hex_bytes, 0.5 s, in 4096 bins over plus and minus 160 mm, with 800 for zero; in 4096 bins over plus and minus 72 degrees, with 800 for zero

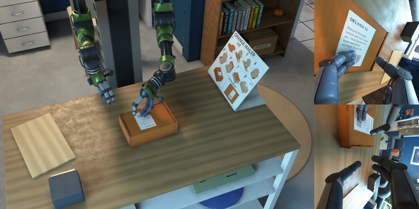R -242 1079 1139, 46 60 -65, 36 -80 -49, 23, tips 0 -21 145, 12 20 147, -12 19 146. L -106 1136 1113, -42 81 -41, -60 -59 -54, 45, tips 0 29 146, 12 -34 147, -12 -34 147. Base. Camera 1241, -1 70 72, 100 2 0

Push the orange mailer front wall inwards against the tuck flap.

76B8077C97E38087FAD128008008008008008008008008009448668418008008009EE8008008008008438098008467FF800800800
